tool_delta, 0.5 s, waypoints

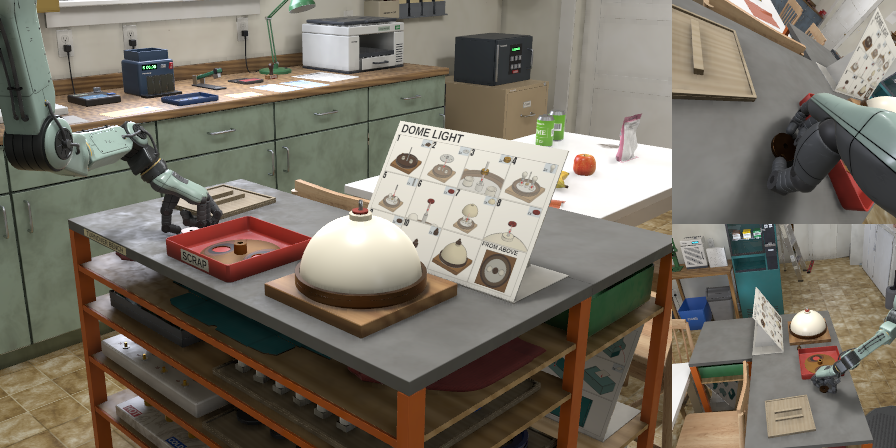R -344 607 1765, 0 100 0, 100 0 7, 28, tips 22 23 130, 22 89 131, 8 52 89, -13 48 79. Base. Camera 606, 0 31 95, 100 1 0

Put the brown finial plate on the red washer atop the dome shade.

R499500503501500500481t501512496i502488496m500500494r500500494 B500500500
